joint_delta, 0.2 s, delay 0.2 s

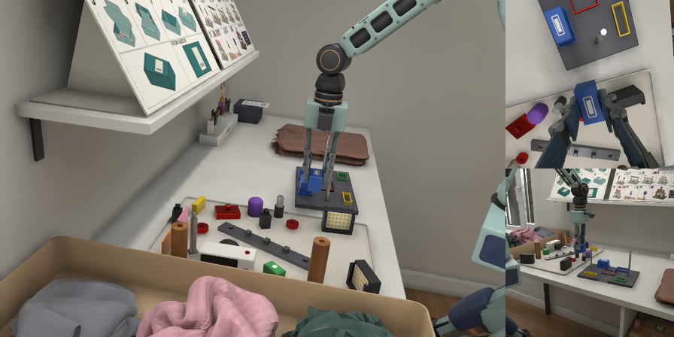R joints -16 25 -6 109 4 46 74, 478 88 126, 0 0 -100, -91 -42 0, 31. Torso joints 336. Base. Camera 81 995 530, 50 -78 -38, -82 -57 9

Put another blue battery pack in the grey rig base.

R599567495392513537375489 B500500500
